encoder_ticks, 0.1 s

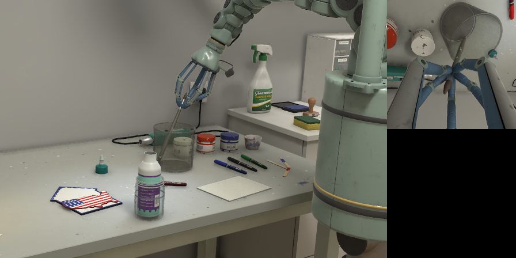R joints -18 27 16 6 24 23 -83, 701 94 183, 20 41 -89, 43 78 45, 6, tips 0 -8 191, 9 -3 190, 6 8 192, -6 8 190, -9 -3 191. Torso joints 253. Camera -903 1176 602, 79 -56 -25, -56 -82 5
1841,2359,2233,2116,2319,2309,1098,6,0,-8,191,9,-3,190,6,8,192,-6,8,190,-9,-3,191,253

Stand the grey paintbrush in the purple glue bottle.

1832,2318,2229,2148,2215,2289,1140,0,0,1,188,0,0,187,-2,-3,186,-2,2,187,0,0,187,253
